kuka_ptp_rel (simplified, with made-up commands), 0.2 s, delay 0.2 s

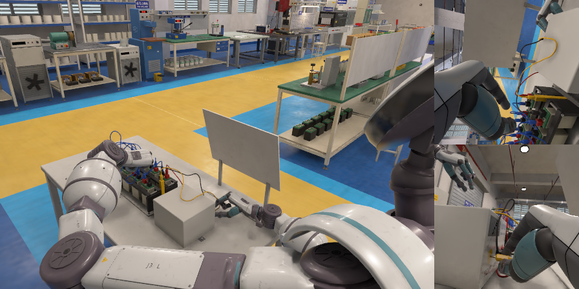R joints 38 9 -12 76 102 -30 -65, 832 -27 54, 47 71 -53, 66 12 74, 0, tips 21 43 153, 24 70 155, 9 56 79. L joints 89 46 -64 71 112 -43 -98, 954 265 291, 71 -10 -70, 0 99 -14, 8, tips 21 -38 154, 23 -78 155, 8 -54 93. Torso joints 495. Base. Camera -108 520 920, 78 -45 -44, -49 -87 3

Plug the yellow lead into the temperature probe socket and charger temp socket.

R: PTP_REL {A1 -0.20, A2 0.80, A3 -2.05, A4 0.88, A5 0.41, A6 2.43, A7 0.08}
R: GRIP(0.1)
R: SET_index({index_x 0.1, index_y -1.1, index_z -0.6})
L: PTP_REL {A1 -0.05, A2 0.00, A3 0.02, A4 -0.04, A5 0.04, A6 -0.01, A7 -0.07}
L: GRIP(7.9)
